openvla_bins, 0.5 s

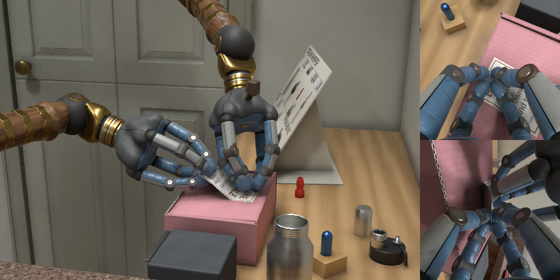R -10 61 1066, 91 40 -14, 4 -41 -91, 4, tips 0 -11 179, 12 0 179, 0 13 178, -11 0 180. L 76 77 1054, 10 95 -30, -60 -18 -78, 9, tips 0 15 179, 15 0 179, -1 -14 179, -14 0 179. Base. Camera 494, 0 -95 -30

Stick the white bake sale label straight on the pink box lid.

127 130 123 128 114 124 0 128 128 129 129 129 129 128 129 130 127 127 129 128 128 128 128 128 128 17 128 128 128 128 128 128 128 128 128 128 128 128 128 128 128
